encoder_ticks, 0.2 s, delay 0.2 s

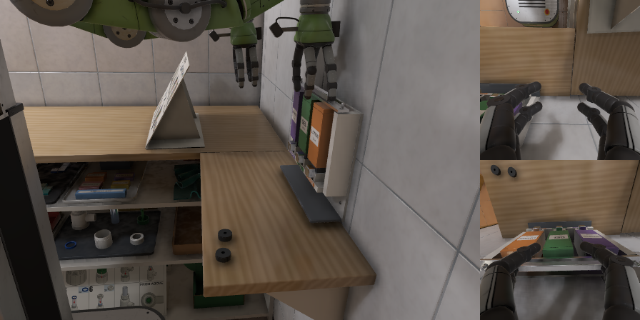R joints -23 27 43 46 118 148 53, 591 16 263, 6 -1 -100, 1 100 -1, 60, tips 18 -37 146, 18 39 147, -18 75 145, -18 -78 145. L joints 8 -24 83 60 63 -150 -37, 482 251 240, 10 -1 -100, 1 100 0, 58, tips 18 37 146, 18 -37 146, -18 -37 146, -18 38 147. Torso joints 800. Base. Camera 344 -684 404, 12 91 -40, 99 -12 2
1781,2356,2541,2568,3386,3737,2650,60,18,-37,146,18,39,147,-18,75,145,-18,-78,145,2141,1775,2989,2733,2761,346,1628,58,18,37,146,18,-37,146,-18,-37,146,-18,38,147,800,0,0,2048

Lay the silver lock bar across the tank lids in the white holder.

1781,2353,2539,2573,3389,3735,2652,61,18,-38,146,18,40,147,-18,81,142,-18,-83,142,2141,1775,2989,2734,2761,346,1628,58,18,37,146,18,-38,146,-18,-38,146,-18,38,147,800,0,0,2048
